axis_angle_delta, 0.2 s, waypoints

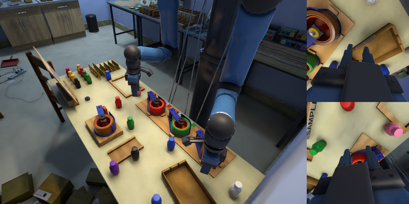R 309 -167 114, -1 1 -100, -71 -70 0, 42. L 346 345 91, 0 0 -100, 87 50 0, 29. Base. Camera 701 482 694, -47 -59 -66, -78 62 0

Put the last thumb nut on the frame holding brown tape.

right position: 3.3 -4.2 0.1; rotation: -0.06 -0.06 1.00 8.5
left position: 0.0 0.0 0.0; rotation: 0.47 0.87 0.16 0.1
base: 0.0 0.0 0.0
